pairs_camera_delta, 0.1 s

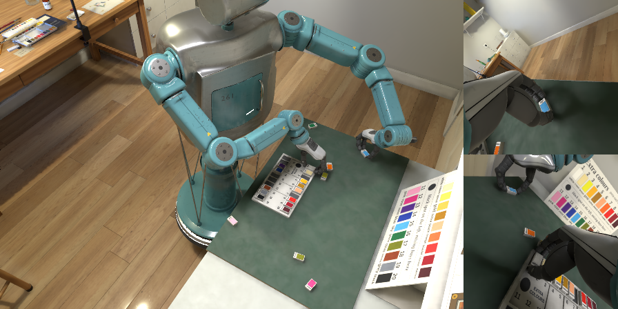R 292 44 1387, -1 66 75, 85 40 -34, 33, tips 15 23 124, 21 70 125, 4 71 125. L 515 -11 1446, -1 66 75, 35 71 -61, 34, tips 15 -22 124, 21 -72 125, 4 -71 125. Base. Camera 1102, 1 -66 -75

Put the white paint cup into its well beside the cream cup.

R: position x=+0 y=-6 z=-7 grip=+7 thumb thumb_x=+0 thumb_y=-3 thumb_z=+0 index index_x=+0 index_y=+3 index_z=+0 middle middle_x=+0 middle_y=+3 middle_z=+0 | L: grip=-6 thumb thumb_x=+0 thumb_y=-3 thumb_z=+0 index index_x=+0 index_y=+4 index_z=+0 middle middle_x=+0 middle_y=+4 middle_z=+0 | base forward=+0 left=+0 turn_left=+0.0
